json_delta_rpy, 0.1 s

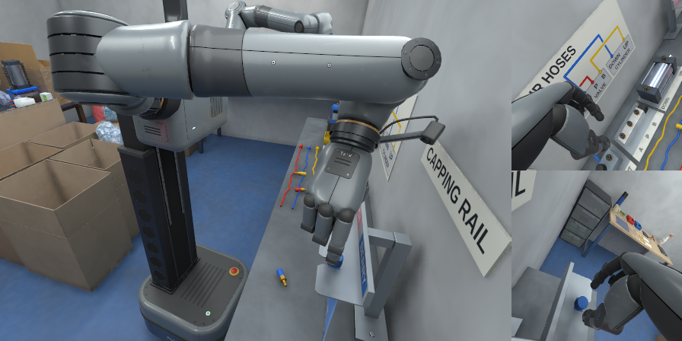R 564 -349 1082, 0 0 -100, -15 -99 0, 21, tips 17 21 123, 26 72 125, 6 44 70, -13 41 63. L 438 327 1141, -1 0 -100, -95 30 1, 13, tips 17 -26 124, 25 -67 125, 6 -44 75, -13 -40 67. Base. Camera 564 -643 1358, -33 79 -51, 91 41 3

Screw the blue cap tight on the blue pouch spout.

{"right": {"position": {"x": -14.1, "y": -1.9, "z": 14.2}, "grip": 0.23, "middle": {"middle_x": 0.0, "middle_y": 0.2, "middle_z": 2.3}}}
